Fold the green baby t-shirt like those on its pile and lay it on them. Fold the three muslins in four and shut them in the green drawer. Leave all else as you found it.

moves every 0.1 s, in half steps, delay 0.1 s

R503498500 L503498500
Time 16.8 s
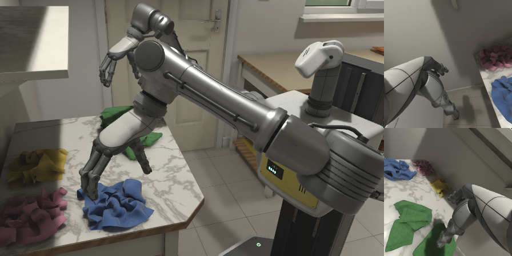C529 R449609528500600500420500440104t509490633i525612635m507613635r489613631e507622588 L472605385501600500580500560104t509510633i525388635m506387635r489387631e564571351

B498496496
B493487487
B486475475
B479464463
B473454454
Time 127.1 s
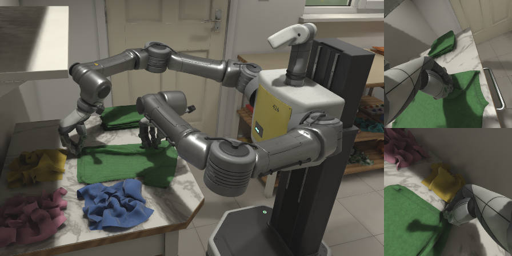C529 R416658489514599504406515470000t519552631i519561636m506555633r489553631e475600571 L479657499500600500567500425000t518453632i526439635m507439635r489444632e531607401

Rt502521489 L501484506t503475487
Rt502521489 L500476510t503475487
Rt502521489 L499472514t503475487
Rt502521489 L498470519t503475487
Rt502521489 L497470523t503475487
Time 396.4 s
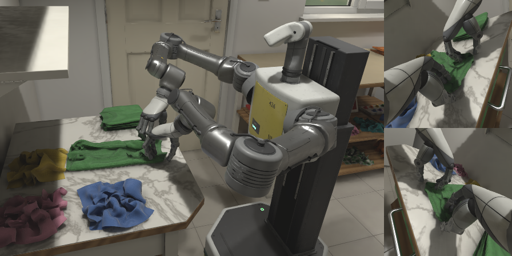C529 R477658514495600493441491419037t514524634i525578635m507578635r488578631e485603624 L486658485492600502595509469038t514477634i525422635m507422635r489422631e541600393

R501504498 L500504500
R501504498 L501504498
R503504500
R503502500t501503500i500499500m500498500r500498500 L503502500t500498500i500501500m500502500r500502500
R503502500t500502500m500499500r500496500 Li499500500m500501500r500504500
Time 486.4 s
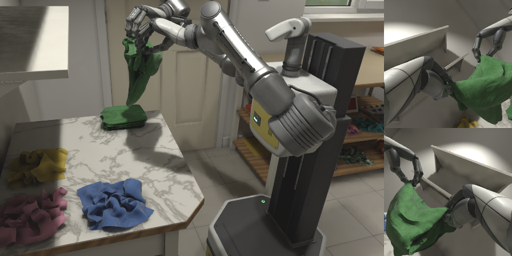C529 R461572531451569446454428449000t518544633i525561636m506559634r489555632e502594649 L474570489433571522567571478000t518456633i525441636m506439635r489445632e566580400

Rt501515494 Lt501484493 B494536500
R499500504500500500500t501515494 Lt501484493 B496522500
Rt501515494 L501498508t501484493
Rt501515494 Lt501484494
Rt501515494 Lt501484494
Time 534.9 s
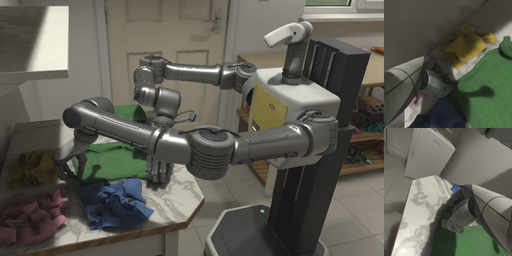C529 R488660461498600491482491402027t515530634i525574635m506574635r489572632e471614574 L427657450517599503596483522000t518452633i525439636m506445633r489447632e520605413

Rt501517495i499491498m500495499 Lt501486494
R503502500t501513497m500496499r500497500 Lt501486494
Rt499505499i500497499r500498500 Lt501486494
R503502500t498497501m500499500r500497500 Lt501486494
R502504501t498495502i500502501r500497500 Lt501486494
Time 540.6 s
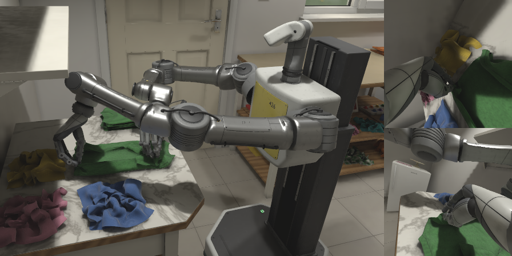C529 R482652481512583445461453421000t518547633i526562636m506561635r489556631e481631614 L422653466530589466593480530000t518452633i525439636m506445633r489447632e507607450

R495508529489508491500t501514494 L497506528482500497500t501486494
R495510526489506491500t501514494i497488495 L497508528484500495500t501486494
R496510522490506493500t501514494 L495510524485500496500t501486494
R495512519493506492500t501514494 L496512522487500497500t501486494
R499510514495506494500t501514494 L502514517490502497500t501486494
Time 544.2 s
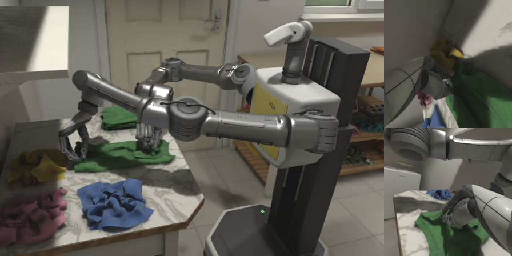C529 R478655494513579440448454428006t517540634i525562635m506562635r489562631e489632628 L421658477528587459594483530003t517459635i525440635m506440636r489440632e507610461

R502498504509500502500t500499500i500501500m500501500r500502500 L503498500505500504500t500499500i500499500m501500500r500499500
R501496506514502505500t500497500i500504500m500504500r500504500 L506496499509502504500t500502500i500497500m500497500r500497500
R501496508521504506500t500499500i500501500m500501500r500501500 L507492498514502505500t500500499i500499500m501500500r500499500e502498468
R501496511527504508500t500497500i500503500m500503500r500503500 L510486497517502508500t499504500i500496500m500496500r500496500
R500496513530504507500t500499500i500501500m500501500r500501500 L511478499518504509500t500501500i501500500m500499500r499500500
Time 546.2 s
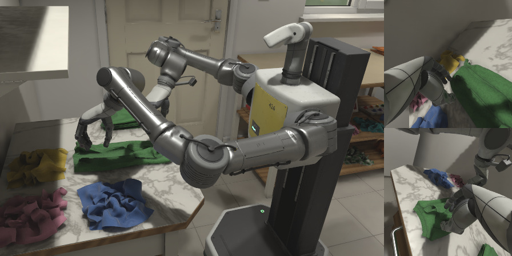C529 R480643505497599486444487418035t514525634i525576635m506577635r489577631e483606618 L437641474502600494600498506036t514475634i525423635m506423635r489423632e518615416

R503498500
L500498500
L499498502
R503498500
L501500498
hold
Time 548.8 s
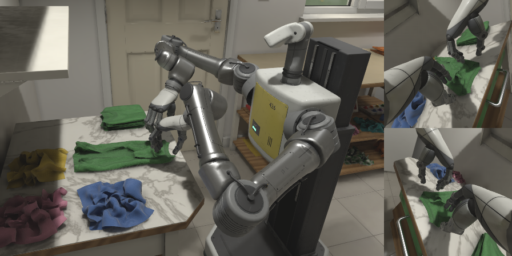C529 R484649512492599489442486420038t514524634i525577635m506578635r489578631e486606623 L492649483487599504594514470038t514476634i525422635m506422635r488421632e537628391

hold
hold
R502502501 L502502501
R502508501 L502508501498500499500
R503516502503500500500 L503516502
R502524504 L502522504500500497500
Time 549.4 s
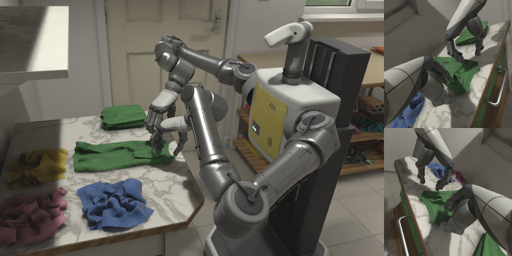C529 R485651512493599489442487420038t514524634i525577635m506578635r489578631e486607623 L492651483487599504594514470038t514476634i525422635m506422635r488421632e538629391

R502528504503500500500 L502528504498500496500
R502528504 L502528504498500496500
R502520501501500498500 L502520504
R502512501 L500510503
L502504501
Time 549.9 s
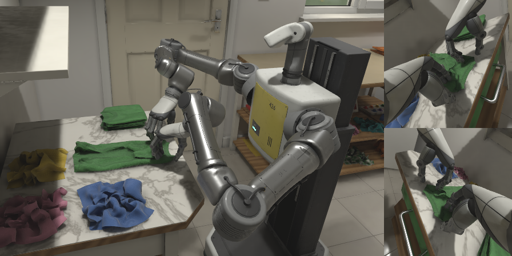C529 R484657513494599491442489419038t514524634i525577635m506578635r489578631e486610623 L492657484490599503595511469038t514476634i525422635m506422635r488421632e537632392

hold
hold
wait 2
R501502498 L503500500
L503502500
R503504500 L501504498
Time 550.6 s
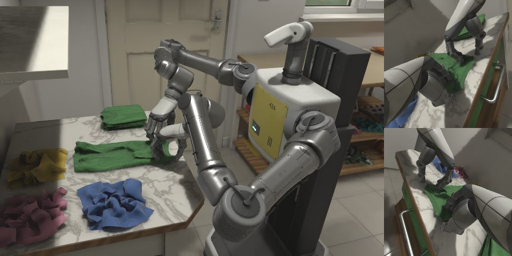C529 R484658513494599491442489419038t514524634i525577635m506578635r489578631e486610623 L492658484490599503595511469038t514476634i525422635m506422635r488421632e537633392

R503504500 L500504500
R503504500
R501502498 L502502501
R501502498 L503502500
R501502498t501504500i500497500m500497500r500496500 L501502498t501497500i500504500m500504500r500504500
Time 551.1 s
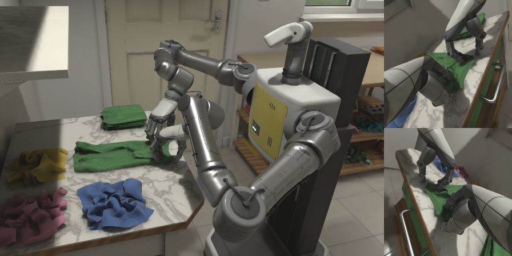C529 R484659513494599491442489419038t514524634i525577635m506578635r489578631e486611623 L492659484490599503595511469038t514476634i525422635m506422635r488421632e537633392

Ri500499500m500499500r500494500 Lt500496500i500502500m500501500r500506500
Rt501510498i499495499m500498499 Lt501489498i500505499m500503499r500506500
R501498498t500501500i500498500m500498500r500499500 L502500501t500499500i500501500m500501500r500501500
R501500498t500502500i500496500m500496500r500498500 Lt500496499i500503500m500503500r500503500
R501502498t500500501 L500500500t500491498i499506499m500504499r500504500
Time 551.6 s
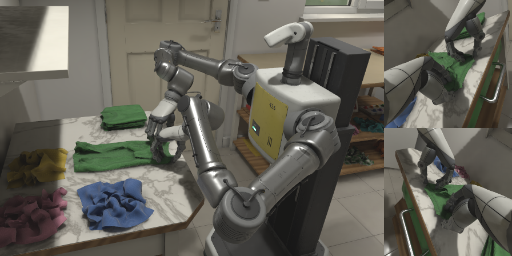C529 R484660513494599491442489419028t515530634i525573635m506575635r489573631e485611623 L492660484490599503595511469028t515470634i525426635m506425635r488427632e537634392

R501502498t500499500i500499500m500499500r500497500 L500502500t501482495i499511497m500506498
R501502498t500507498i499497499m500498499r500496500 Lt501484495i499510497m500506498r500503500
R501504498t501515496i499493498m500496499 L502502501t500490497r500503500
Rt502519495i499491498m500495499 L502502501t499498500i500502500r500503500
Rt501513496 L503504500t498502502i500500501m500501501
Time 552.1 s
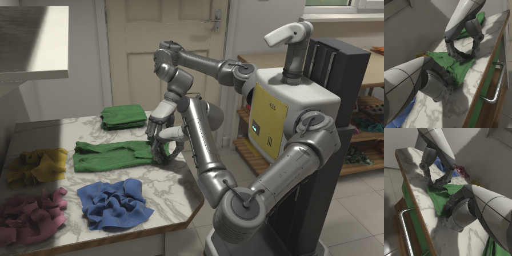C529 R484661512494599491442489419013t517539632i524567634m506570634r489568631e485612623 L491660484490599503595511469003t518454630i524437633m506433633r489433632e537634392

Rt499506498i500496499m500497499r500498500 L503504500t498505502i500499501r500502500
R503500500t498498501i500499500m500499500r500497500 Lt498506502r500503500
R502502501t498495503i500501501 L500504500t498505502i501499501
R500504500t498493503i500502501m500501501 Lt499504501i501498501m500500501
Rt498494502m500500501r500498500 Lt499504501i501497501
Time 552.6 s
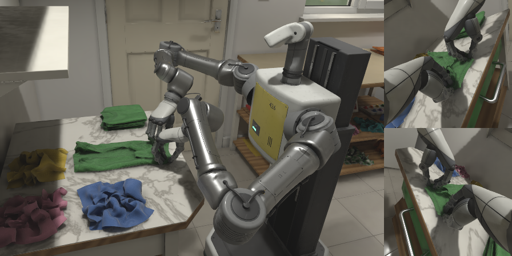C529 R484661512494599491442489419006t518543631i524564634m506568634r489565631e485612623 L491661484489599503595511469008t517460632i524437634m506434634r489437632e538635392

Rt499495501i501502501 L501502498r500501500
Ri501503501 Lt499504501
Rt499499501i500500501m500500501 Lt499500500i500500501
Rt500504499i500498500m500499500 L500504500t500495499i499503500m500501500
R501504498t500510497i499495499m500497500 L500502500t500489497i499506498m500503499
Rt501513496i499493498m500495499r500498500 L500502500t501486496i499507498m500504499
R501502498t500510496 L500502500t500489496i499507498m500504499r500501500
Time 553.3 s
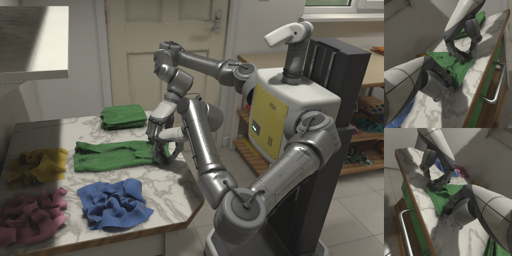C529 R484661512493599491442489419000t518547631i524562634m506565634r489563631e485612623 L491661484489599503595511469001t518455631i524438634m506436634r489438632e538635392

Rt500508497i499494498m500496499r500498500 Lt500491496m500504499r500502500
R500502500t500509497i499493498r500498500 L500502500t500490496i499507498
Rt500509497 Lt500490496r500502500
Rt500509496m500496499 Lt500490496m500502500
Rt500510496i500492497r500498500 Lt500489496m500502500
Rt500510496 Lt500489496i500507498
Rt500510496 Lt500489496m500503500r500501500
Rt500510496m500496499 Lt500488496i499508498
Rt500510496 Lt500488495i499508497r500501500
Rt500510496 Lt501488495i499509497m500503499r500501500
Rt500510496 Lt501487495m500504499r500501500
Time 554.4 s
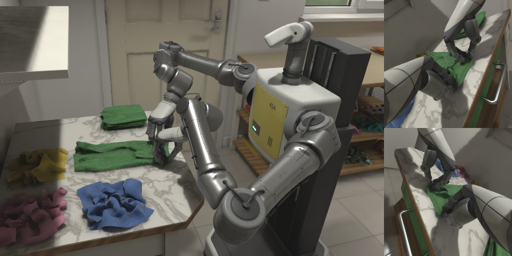C529 R484661512493599491442489419000t518547631i525561634m507563634r489560632e485612622 L491661484489599503595511469000t518454632i525440635m507440634r489442632e537635392

Rt500510496 Lt501487495
R504502501t500510496 L504504501500500497500t501487495r500501500
R506502502t500510496 L506504502t501487495i498509497
R510502503503500500500t500510496 L510502503t501487495
R515500504t500510496 L516502505t501487495
R518498503t500510496 L519500505t501487495r500501500
R518496503502502497500t500510496 L518496503500500497500t501487495m499504499
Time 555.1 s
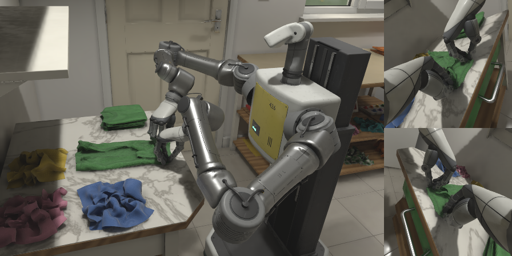C529 R486661512493599492442489419000t518547631i525561634m507563634r489560632e485612622 L493661485490599503595510469000t518454632i525439635m507441634r489443632e537634393

R515492504t500510496 L515492504498500496500t501487495
R512490501502500497500t500511496m499496499 L510490503498500496500t501486495i498510496
R506488499505500494500t500511496 L504488501500502493500t501486495i498511496r500501500
R500486497505500486500t500508497r500499500 L498486499505502486500t501486495m500502499
R495484496506500482500t500508497i498494499m500496499 L494482498507500480500t501486494m500502499
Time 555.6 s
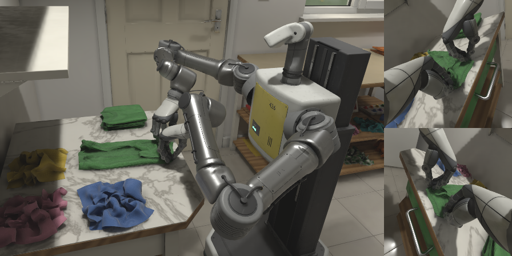C529 R488659513498600495441494419000t519550631i525559633m506562634r489559632e484610621 L495659486495600503595506469000t518453633i525439635m506444634r489444632e536633393

R490480497506500479500t500508496i498494498 L490480497509500479500t501486494i498512496r500501500
R487480497506500479500t500509497i499493498r500499500 L488480496507500480500t501486494
R486482495506500482500t500509496m500496498 L486482495506500482500t501486494
R489484494505500486500t500510496 L488484496504500485500t501486494
R492488497504500491500t500510496i498493497m500495498r500499500 L491488498502500491500t501486494i498513495
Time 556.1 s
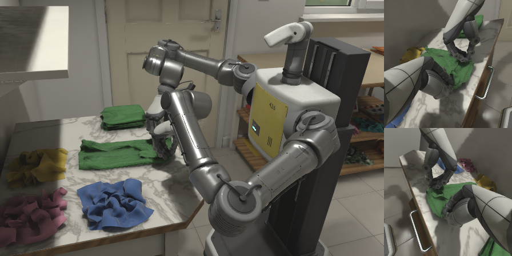C529 R486654512515599500441509420000t519549631i525558634m506561634r489558632e483609619 L492654485513599509595491469000t518453633i525439636m506444633r489445632e535631394

R496492499t500510496 L496494499501500496500t501486494
Rt500510496 Lt501486494
Rt500510496 L501498498t501486494
Rt500510496i499492497 Lt501486494
Rt500510496 Lt501486494
Rt500510495 Lt501486494
R498498499500500497500t500511495 L500498500501498498500t501486494
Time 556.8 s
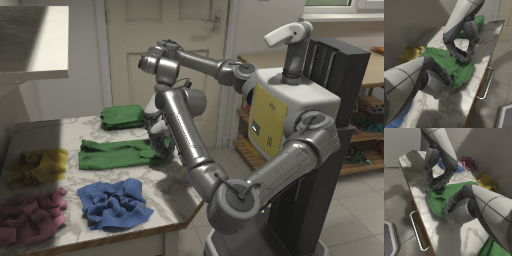C529 R484653512518598501442512420000t519549631i524558634m506561635r489557632e483609618 L491653485516598510594488469000t518453633i525439636m506445633r489445632e534630395

R497496498501500496500t500511496r500499500 L497496498t501486494
R491492496502502494500t500510496 L492492497502500494500t501486494
R486490495503502492500t500511496 L486488495503500492500t501486494
R482488494503502490500t500511495 L482488494503498490500t501486494
R479486494504502488500t500511495 L480486493503498490500t501486494
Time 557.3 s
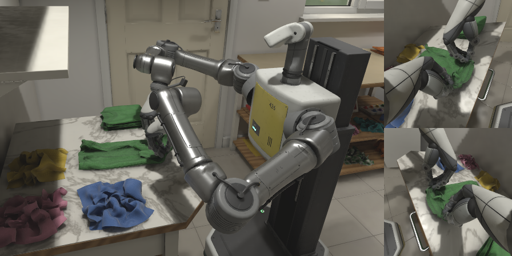C529 R482652511523597503442516420000t519549632i524558634m506561635r489556632e482609617 L489652484520597512594484469000t518453633i525439636m506445633r489445632e533630395

R476484495504502488500t500511495 L479486494504498488500t501486494
R478486493504502488500t500511495 L478486493504498488500t501486494
R476486492504500488500t500511495 L478486493504498488500t501486494
R478486493504500488500t500511495 L479486494504498488500t501486494
R479486494503502490500t500511495 L480486493503498490500t501486494
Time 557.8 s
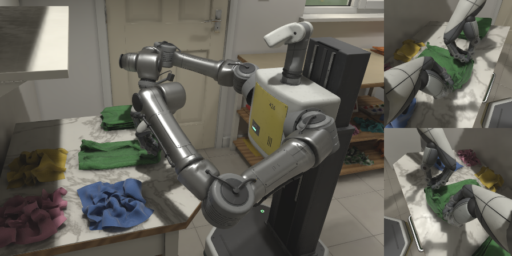C529 R476648510534594506443526422000t519549631i524558634m506561635r489556632e480610612 L483648483531594515592475470000t518453633i525439636m506445633r489445632e531629398

R484490495504502491500t500511496 L484488495502498491500t501486494
R488492496t500511496 L490490497502498494500t501486494
R494494498502500497500t500511495 L494494498501498496500t501486494
Rt500511495m500494498 Lt501486494
Rt500511495 Lt501486494
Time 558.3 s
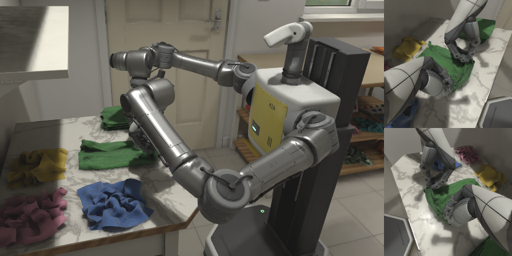C529 R472646509540591508444531423000t519550632i524559634m506561635r489556632e478610609 L480646482537591518591469471000t518453633i525439636m506445633r489445632e529627400

Rt500511495 Lt501486494
Rt500511495 Lt501486494
Rt500511495 Lt501486494
Rt500511495 Lt501486494 B503500500
Rt500511495 Lt501486494 B512499500
Rt500511495 Lt501486494 B525499500
Rt500511495 Lt501486494 B535498501
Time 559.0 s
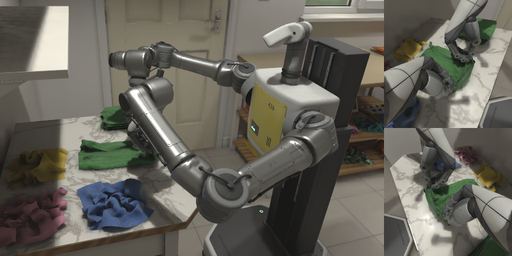C529 R469646508539592508444531423000t519549632i524558634m506561635r489556632e473610607 L476645481536592517591470472000t518453633i525439636m506445633r489445632e524627399

Rt500511495 Lt501486494 B540498501
Rt500511495 Lt501486494 B538498501
Rt500511495 Lt501486494 B528498500
Rt500511495 Lt501486494 B514499500
R509494502t500511495 Lt501486494
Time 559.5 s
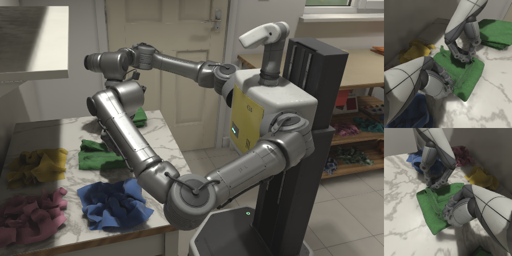C529 R452647503540591508444531423000t519549632i524558634m506561635r489556632e459610603 L459647476537591518591469472000t518453633i525439636m506445633r489445632e510627395

Rt500511495 Lt501486494
Rt500511495 Lt501486494
Rt500511495i499492497 Lt501486494
Rt500511495 Lt501486494
Rt500511495 Lt501486494
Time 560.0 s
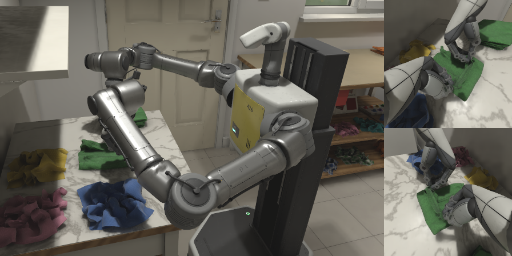C529 R453646503540591508444531423000t519549632i524558634m506561635r489556632e458610603 L460646476537591518591469472000t518453633i525439636m506445633r489445632e510627395

Rt500512495 Lt501486494
Rt500512495 Lt501486494
Rt500512495 Lt501486494
Rt500512495 Lt501486494
Rt500512495 Lt501486494
R500498500t500512495 L500498500t501486494
R497498498501500498500t500512495 L497498498500500497500t501486494
R491498496502502497500t500512495 L490498497501498496500t501486494
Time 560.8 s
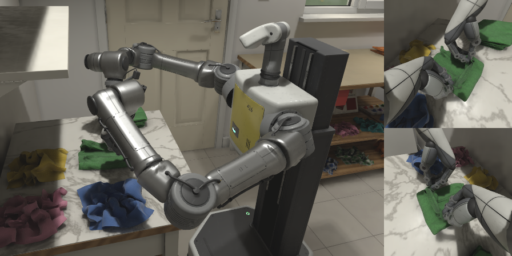C529 R453646503540591508444531423000t518549632i525558634m506561635r489556632e458610603 L460646476537591518591469472000t518453633i525439636m506445633r489445632e509627395

R486500495504502495500t500512495 L485500496501498496500t501486494
R482500497504502495500t500512495 L484500495502498494500t501486494
R481500495505502494500t500512495 L482500494500498493500t501486494
R482498494503504492500t500512495 L479500494500498493500t501486494
R482500494503504492500t501512495 L481502495500498493500t501486494
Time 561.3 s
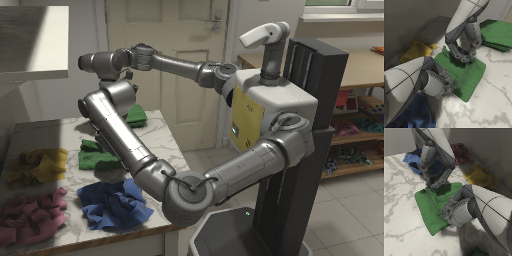C529 R448646502545589510445537425000t518549632i525558634m506561635r489556632e456611599 L455646475542589519589464473000t518453633i525439636m506445633r489445632e507626397

R481500495504502495500t501512495 L482502494500498493500t501486494
R479500494504502495500t501512495 L482500494500498493500t501486494
R482500494504502495500t501512495 L482500494500498493500t501486494
R482502494504504495500t501512495 L481500495500498493500t501486494
R482502494505504494500t501512495 L481502495500498493500t501486494
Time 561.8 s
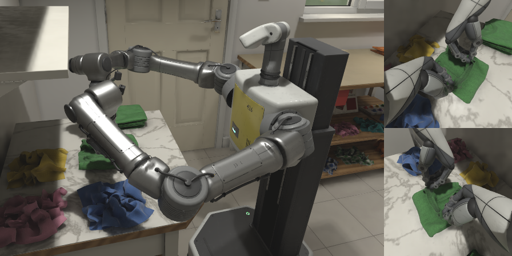C529 R443647501550586512445542428000t518549632i525558634m506561635r489556632e455611594 L450647474548586520587458474000t518453633i525439636m506445633r489445632e505625401

R482500494505502494500t501512495r500499500 L482502494500498493500t501486494
R481500495504502495500t501512495 L482502494499496494500t501486494
R482502497504502495500t501512495 L481502495501496496500t501486494
R484504495504502495500t501512495 L482504497501498496500t501486494
R482504494504502495500t501512495 L482504494499498494500t501486494
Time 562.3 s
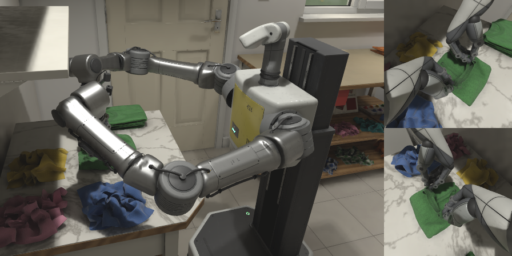C529 R438647500555583513446547430000t518549632i525558634m506561635r489555632e454612590 L445647473552583522585453476000t518453633i525439636m506445633r489445632e503625403

R482506494504502495500t501512495 L482504494499498494500t501486494
R484506495504502495500t501512495 L484506495501498496500t501486494
R484506495502502497500t501512495 L484508495501498496500t501486494
R484506495502502497500t501512495 L484508495499498494500t501486494
R484508495504502495500t501512495 L484508495500498493500t501486494
